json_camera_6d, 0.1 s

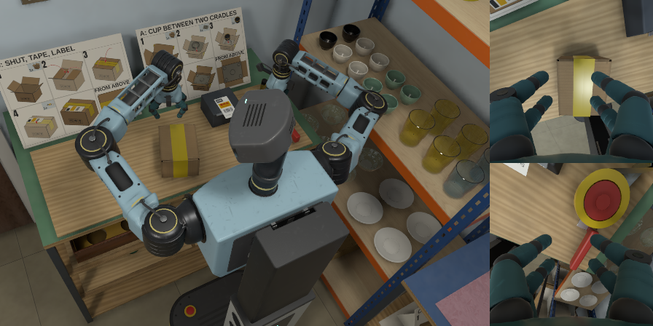R 103 -220 1558, -11 55 83, 55 -66 51, 46, tips 19 -32 131, 19 31 131, -19 31 131, -19 -31 131. L -245 -169 1411, -14 45 88, 98 -6 19, 52, tips 18 32 131, 19 -36 131, -19 -34 131, -19 34 131. Base. Camera 1278, 12 -58 -80
{"right": {"position": [0.103, -0.220, 1.558], "rotation": [-0.828, -0.511, 0.228, 0.549, -0.659, 0.514], "gripper": 0.046, "thumb": [0.019, -0.032, 0.131], "index": [0.019, 0.031, 0.131], "middle": [-0.019, 0.031, 0.131], "ring": [-0.019, -0.031, 0.131]}, "left": {"position": [-0.245, -0.169, 1.411], "rotation": [-0.141, -0.890, 0.433, 0.980, -0.064, 0.189], "gripper": 0.052, "thumb": [0.018, 0.032, 0.131], "index": [0.019, -0.036, 0.131], "middle": [-0.019, -0.034, 0.131], "ring": [-0.019, 0.034, 0.131]}, "base": [0.000, 0.000, 0.000]}

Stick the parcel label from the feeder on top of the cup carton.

{"right": {"position": [0.055, -0.218, 1.525], "rotation": [-0.942, -0.286, -0.176, 0.213, -0.914, 0.344], "gripper": 0.046, "thumb": [0.019, -0.032, 0.131], "index": [0.019, 0.031, 0.132], "middle": [-0.019, 0.031, 0.131], "ring": [-0.019, -0.032, 0.130]}, "left": {"position": [-0.245, -0.169, 1.411], "rotation": [-0.141, -0.891, 0.432, 0.980, -0.063, 0.189], "gripper": 0.030, "thumb": [0.018, 0.020, 0.131], "index": [0.019, -0.024, 0.131], "middle": [-0.019, -0.022, 0.131], "ring": [-0.019, 0.022, 0.131]}, "base": [0.000, 0.000, 0.000]}
